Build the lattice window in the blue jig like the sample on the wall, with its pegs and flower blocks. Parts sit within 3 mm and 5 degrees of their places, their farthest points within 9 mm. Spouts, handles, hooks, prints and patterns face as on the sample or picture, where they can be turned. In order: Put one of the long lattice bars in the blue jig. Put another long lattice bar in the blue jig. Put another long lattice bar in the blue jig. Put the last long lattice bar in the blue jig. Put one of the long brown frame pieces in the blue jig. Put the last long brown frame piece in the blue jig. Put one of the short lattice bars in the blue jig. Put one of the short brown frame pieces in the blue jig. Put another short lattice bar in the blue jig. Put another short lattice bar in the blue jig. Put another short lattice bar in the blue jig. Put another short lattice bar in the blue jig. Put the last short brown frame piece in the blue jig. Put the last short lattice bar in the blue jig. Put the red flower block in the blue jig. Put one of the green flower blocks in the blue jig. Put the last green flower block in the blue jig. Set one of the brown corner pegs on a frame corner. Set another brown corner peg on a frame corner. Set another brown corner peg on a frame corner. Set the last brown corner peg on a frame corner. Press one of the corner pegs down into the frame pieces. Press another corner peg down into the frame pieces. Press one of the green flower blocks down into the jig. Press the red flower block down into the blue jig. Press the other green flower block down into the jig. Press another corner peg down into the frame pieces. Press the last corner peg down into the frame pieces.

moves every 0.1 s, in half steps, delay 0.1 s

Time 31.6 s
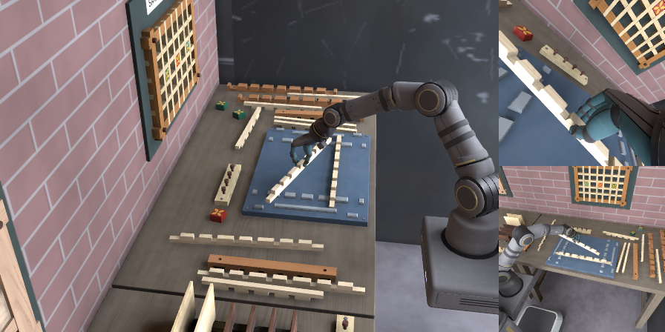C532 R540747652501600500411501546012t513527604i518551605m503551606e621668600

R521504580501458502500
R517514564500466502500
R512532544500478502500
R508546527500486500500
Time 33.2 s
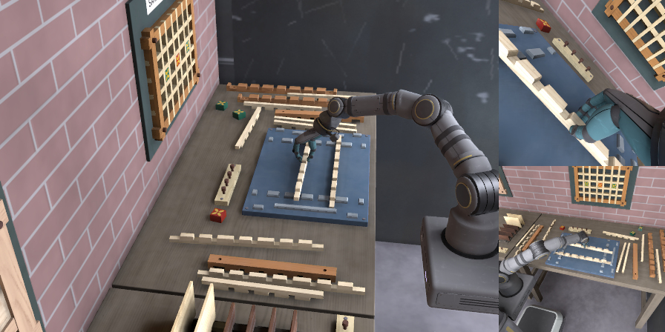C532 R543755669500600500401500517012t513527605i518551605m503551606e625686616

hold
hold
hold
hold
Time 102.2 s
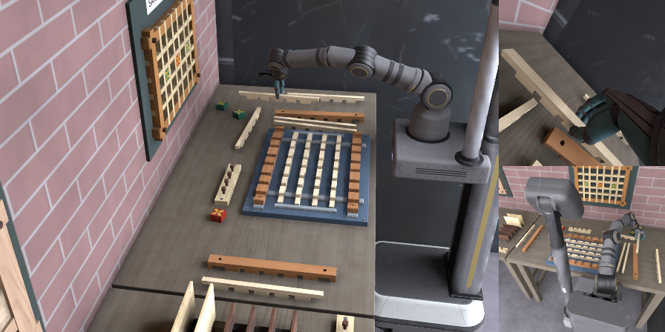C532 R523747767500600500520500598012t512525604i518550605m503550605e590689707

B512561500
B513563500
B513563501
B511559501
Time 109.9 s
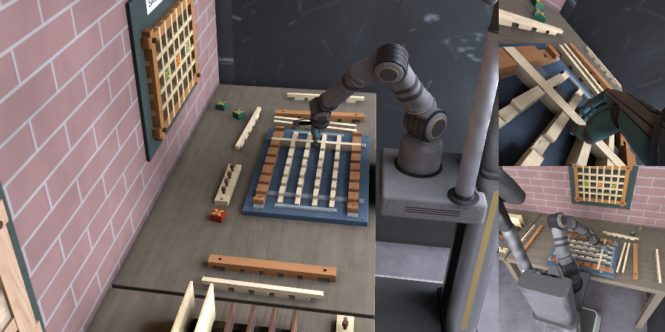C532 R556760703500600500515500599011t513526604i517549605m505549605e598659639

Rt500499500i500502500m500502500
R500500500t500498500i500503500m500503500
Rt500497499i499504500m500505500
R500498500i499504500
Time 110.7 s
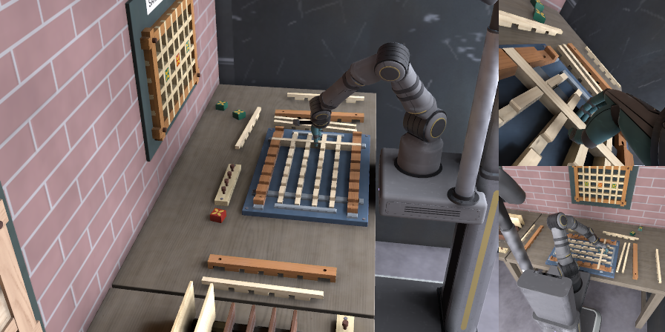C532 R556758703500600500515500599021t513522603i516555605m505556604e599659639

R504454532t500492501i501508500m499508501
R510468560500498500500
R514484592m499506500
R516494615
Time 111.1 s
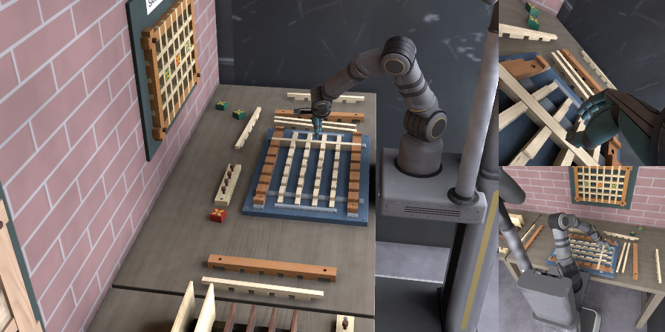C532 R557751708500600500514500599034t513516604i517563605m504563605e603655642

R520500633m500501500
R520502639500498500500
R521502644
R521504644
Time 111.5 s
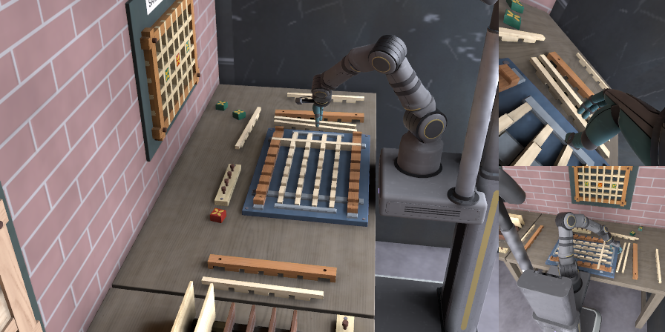C532 R559751729500600499514501599037t513514604i517564605m504564605e598657651

R523516644502498500500
R522528642
R520534631
R519534612500498500500
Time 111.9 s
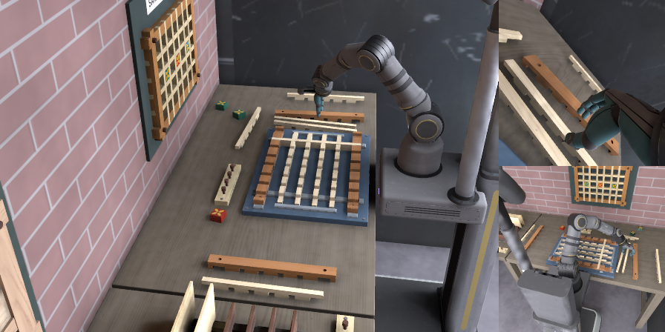C532 R562753751501600500513500599037t513514604i517564605m504564605e592662665

R514524582
R510514552
R504506526
hold
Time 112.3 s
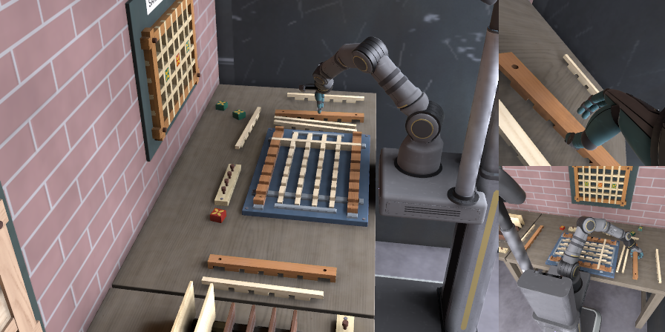C532 R564756764501600499512501599037t513514604i517564605m504564605e590668677

hold
R500502502
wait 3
R500510498
R499522498501502502500
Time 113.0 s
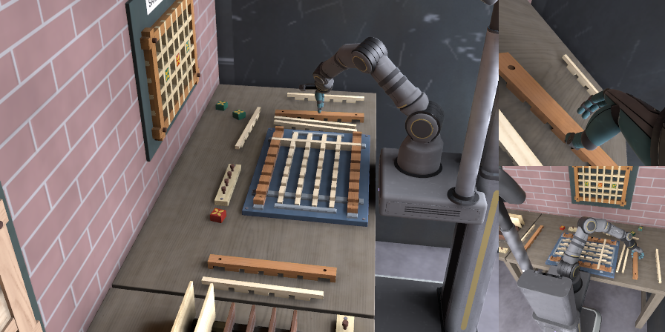C532 R564757765500600500512500599037t513514604i517564605m504564605e590669677

R499532498
R499536498t500503500i500498500m500498500
R500530500500500500500t500505500i500496500m500495500
R500522500
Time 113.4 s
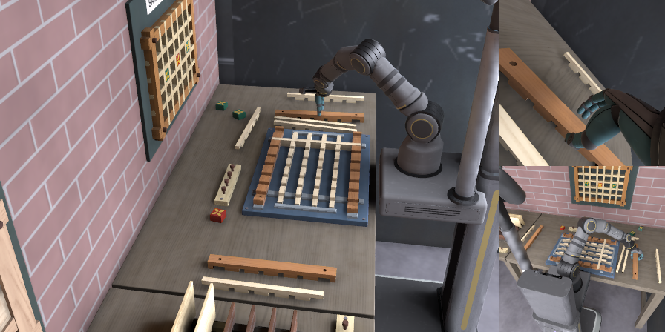C532 R564761765499600500513500599037t513514604i517564605m504564605e589671678

Rt500504500i500496500m500495500
Rt500504500i500496500m500498500
Rt500500501i500501500m499500500
Rt500503500i501500500m500499500
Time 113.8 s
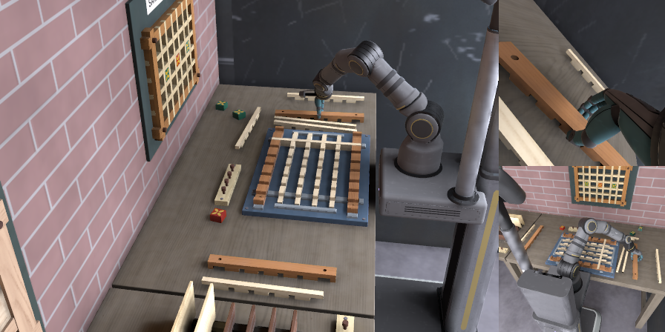C532 R564763764500600500513500599030t513518605i517560605m503560605e588672678

hold
Rt500505499i500497500m500498500
R500500500m500497499
R500492500
R500482500
R500456500
R500434500
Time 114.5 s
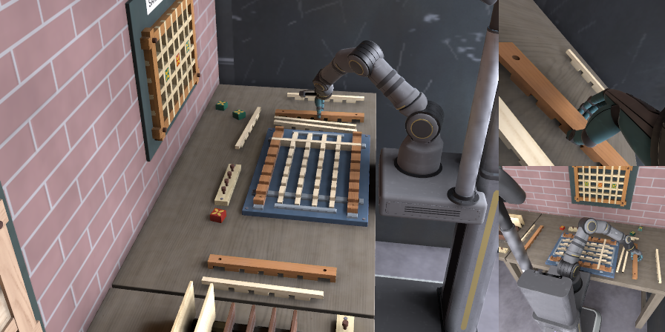C532 R564762764500600500513500599028t513519605i518560605m503559605e589671678

R498418500
R499418496
R498438483
R496460468
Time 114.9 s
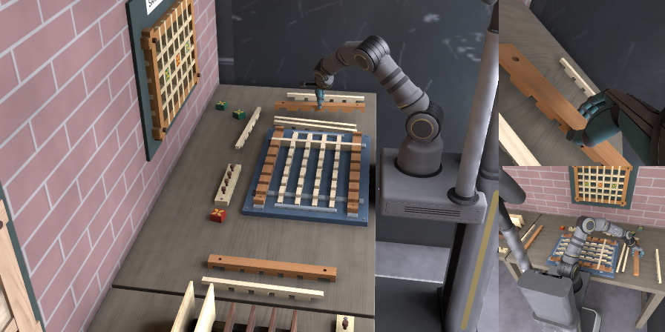C532 R564751764499600500513500599028t513519605i518559605m503559605e592666676

R491480444500502500500
R489492423
R484498399
R483500380500504500500
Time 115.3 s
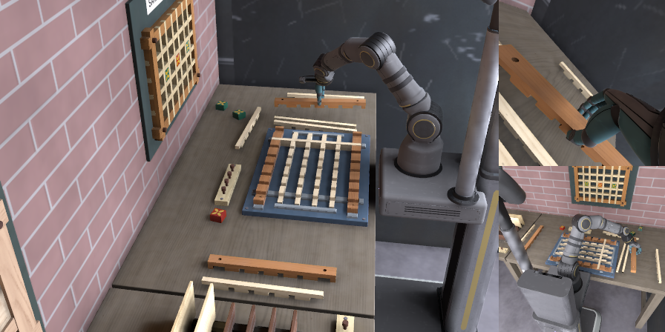C532 R563746755499600500513500599028t513519605i518559605m503559605e595661667

R481500369e527470424
R482502366498504500500
R485502372498504500500
R486506385
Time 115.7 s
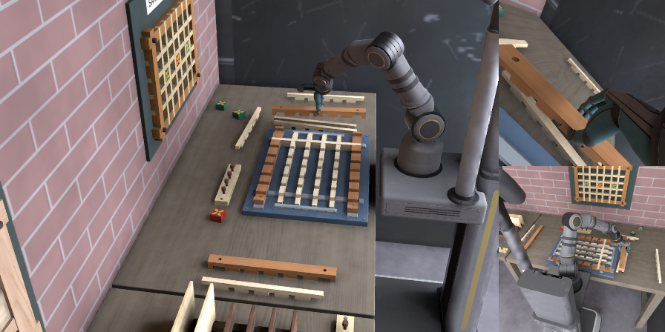C532 R560746735499600500515500599028t513519605i518559605m503559605e600656655

R489514406
R491524430
R493526453
R496522474500502500500
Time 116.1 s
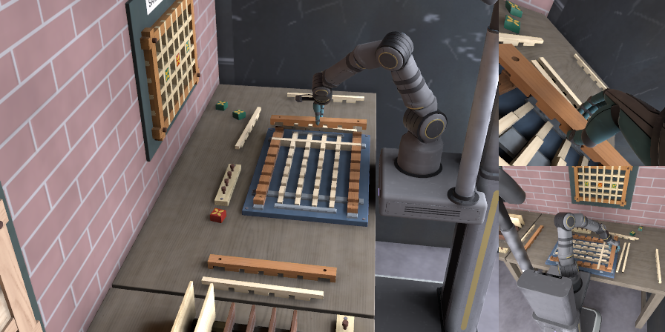C532 R559748721499600500516500599028t513519605i518559605m503559605e602655650

R497514487
hold
hold
hold
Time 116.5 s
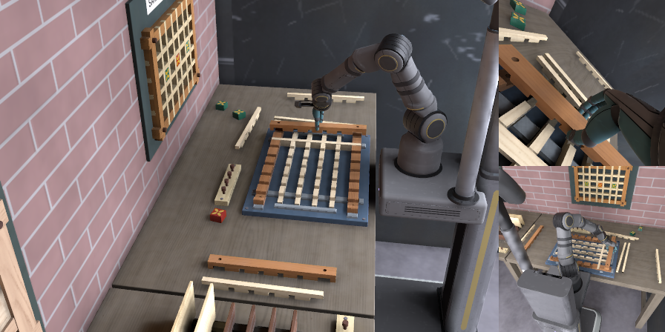C532 R558750718499600500517500599028t513519605i518559605m503559605e601656648

hold
hold
R498502501500498502500
R498504501501498504500
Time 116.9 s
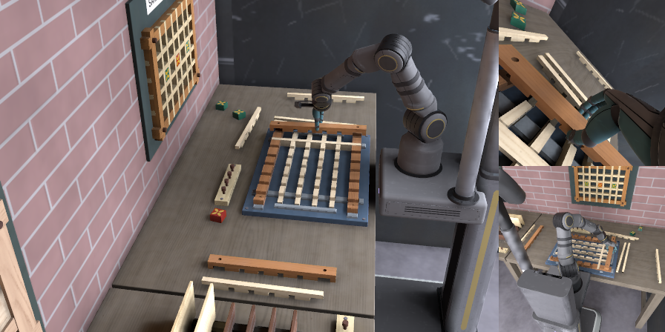C532 R558751718499600500517500599028t513519605i518559605m503559605e601656648

R498506501501496504500
hold
R500506500
R500508500
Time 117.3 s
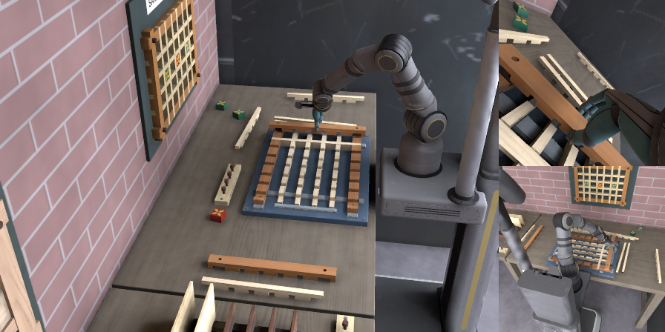C532 R558751718497600501515500599028t513519605i518559605m503559605e601656648

R500512500
R500512502
R500510500
hold
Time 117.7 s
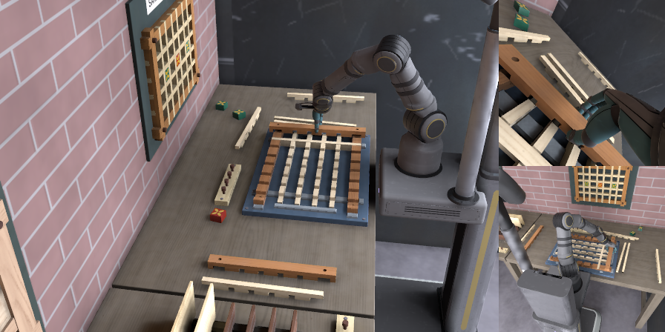C532 R558753718497600501515500599028t513519605i518559605m503559605e600657648

hold
hold
hold
Rt500512497i500493498m500496499
R500498500t502524493i500485496m500492498
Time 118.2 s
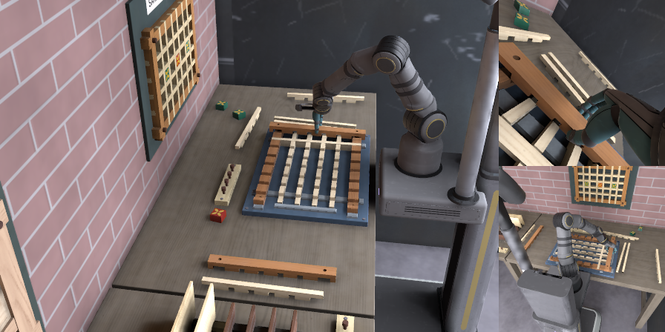C532 R558753718497600501515500599028t513519605i518559605m503559605e600657648

Rt503534486i499478492m501488496
R502500500m501488496
R502504500t503534486i499478492m501487496
R502508500
R502512500
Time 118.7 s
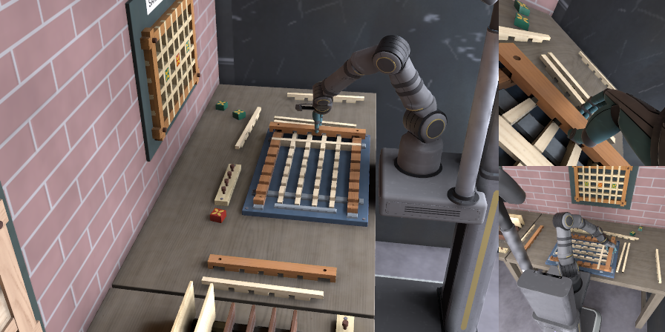C532 R558753718497600501515500599025t513521604i517558605m504559605e600657648

R500514500
R500516500
R500520500
R500520500
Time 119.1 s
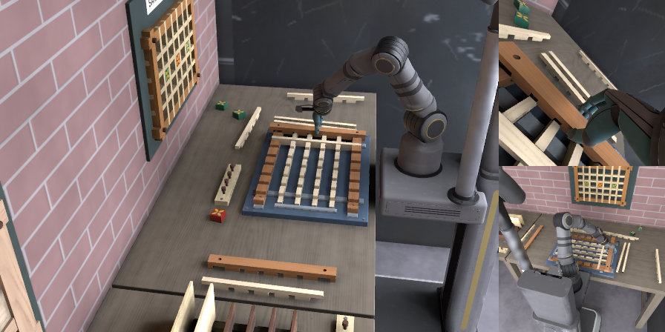C532 R558755718497600501515500599025t512521605i517558605m504558605e598658647

R502518500
R502524500
R502528500
R500528500
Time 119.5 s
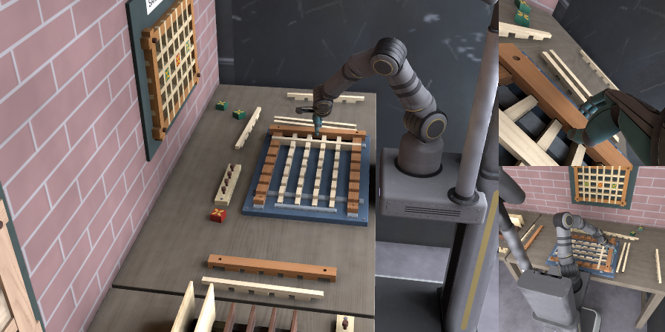C532 R558756718497600501515500599025t512521604i517558605m504558605e597658647

R500526500
hold
hold
hold
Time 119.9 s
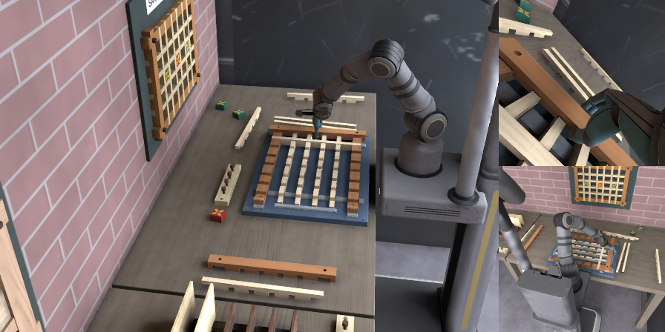C532 R558759718497600501515500599025t512521604i517558605m504558605e595659647

R504512499
hold
R504512499498500500500
hold
hold
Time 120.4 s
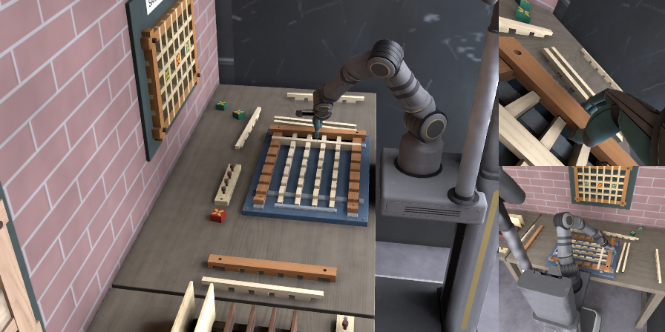C532 R558759718496600501515500599025t512521605i517558605m504558605e596659647

Rt504534485
hold
Rt503526490i500484495m499490497
R502508499t501509498i500494499m500497499
R502504499t500499500i500501500m500501500
Rt499499500
Rt499498500i500502500m500502500
R502502500t499498500i500502500m500503500
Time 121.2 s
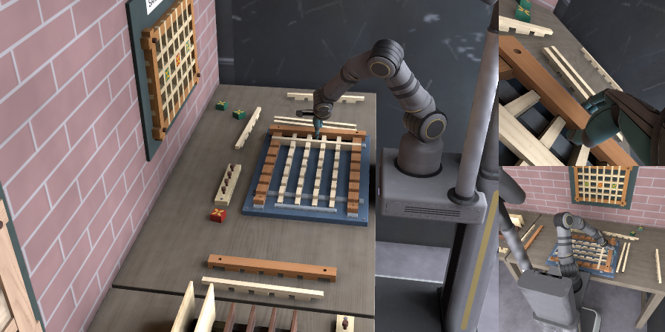C532 R558759718497600500515500599029t513518605i518560605m504559605e596659647

Rt500494500i500506500m500506500
R500500500t500495500m500507500
Rt500497500i500503500m499506500
R498494500499502498500i500499500m499504500
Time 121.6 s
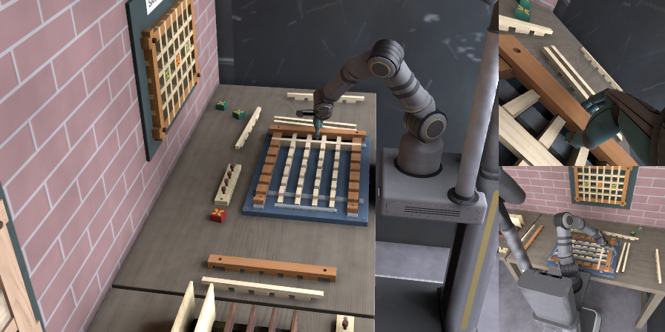C532 R558759718497600500515500599039t513513605i518565605m504565605e596659647

R496486499500502494500t500505500i500497500m499498500
R496480499500502494500t500506500i500495500m500496500
R496480499499502496500
R498486500t500505500i500496500m500495500
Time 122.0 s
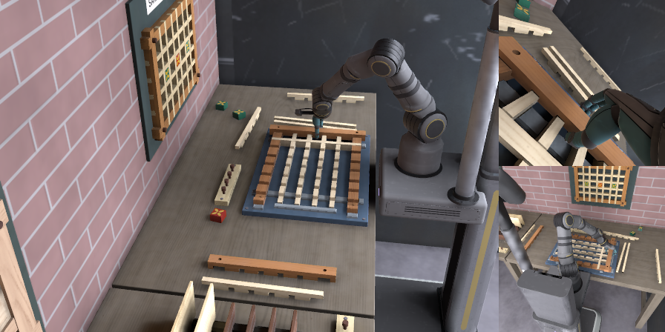C532 R558757718499600500516500599035t513516605i518563605m503565605e597659647

Rt500504500i500501500m500495500
Rt500504500i500501500
Rt500501500i500499500m500501500
R500500500t500505499i500496500m500499500
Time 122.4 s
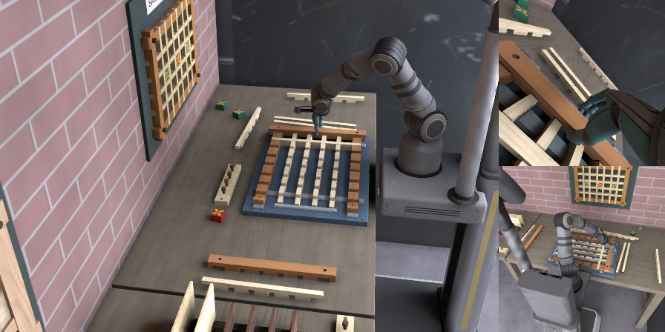C532 R558755717500600499517501599029t513520605i518562605m504562605e598658648

Rt501508498i500494499m500498499
Rt501512497i500492499m500496499
Rt502521493i499486496m500492497
Rt504532487i499479493m500488496
R500504500t504532486i499478492
R500506500t504533485i500477492m500488496
R502506500
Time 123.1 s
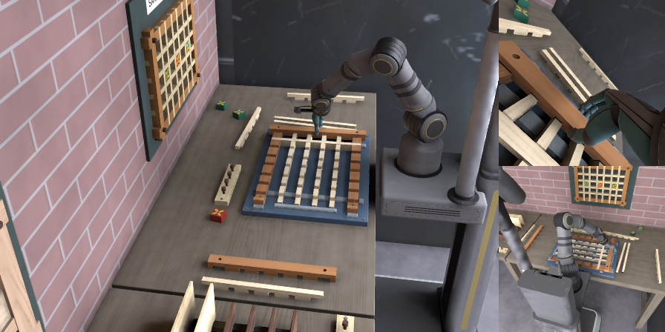C532 R558755717500600500517500599025t513522604i517560605m503560605e598658648

Rm501488496
R504504501
R504504499
R504504499
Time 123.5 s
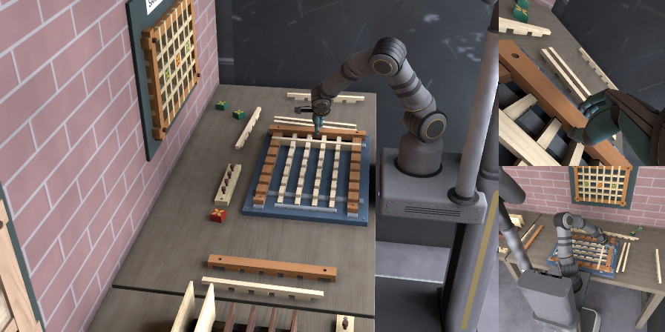C532 R558756717500600500517500599025t514522604i520560605m504560605e598658648

R506504500
R506504500
hold
hold
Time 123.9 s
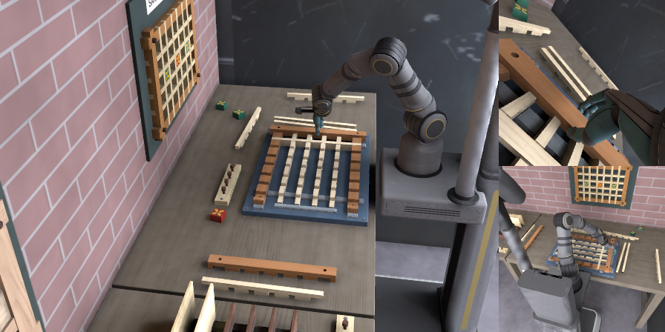C532 R559756717500600500517500599025t514522604i520560605m504560605e598658647

hold
R502502500
R502504500
R500508500
R498512501
R496514501
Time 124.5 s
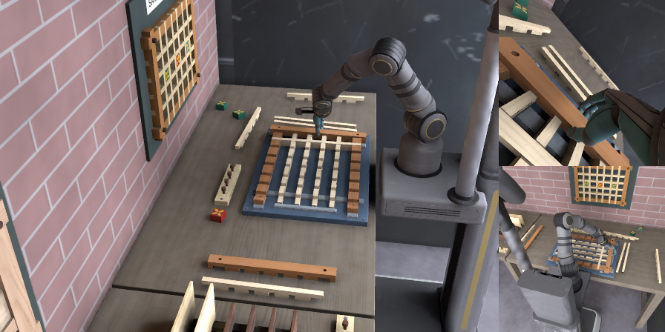C532 R559757717500600500517500599025t514522604i520559605m504560605e597658647

R496516501
R496518501
R496516501
hold
